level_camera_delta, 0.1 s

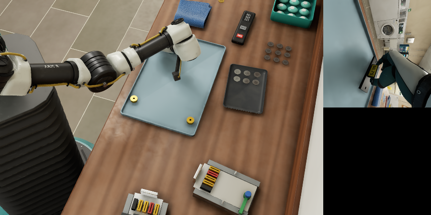R 26 1155 1023, 23 74 63, -94 0 33, 27, tips 15 16 124, 15 74 125, 6 43 73, -10 40 64, -21 39 58. Base. Camera 1192, 0 84 54, 100 0 0

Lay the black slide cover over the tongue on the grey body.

R502493496501502500485t502522496i503479495m500500497r500500497l501500498 B500500500
